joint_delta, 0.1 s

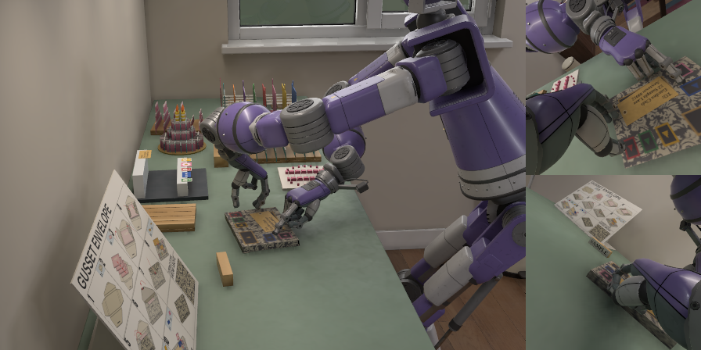R joints 80 8 -108 100 -13 -58 86, 379 196 -1, 27 26 -93, 68 63 38, 0, tips 33 78 94, 29 111 121, 5 40 64, -10 38 59. L joints 96 32 -84 70 101 -84 -109, 509 141 43, 17 7 -98, 79 59 18, 40, tips 15 -20 124, 24 -74 126, 6 -74 125, -10 -40 66. Torso joints 415. Base. Camera 132 1612 730, 21 -90 -37, -98 -22 -1

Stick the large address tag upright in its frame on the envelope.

R504492497487528501489500t500500501i500487504m500500500r500500500 L499493498489496498488500t501500500i500500499m500499500r500499500 B500500500
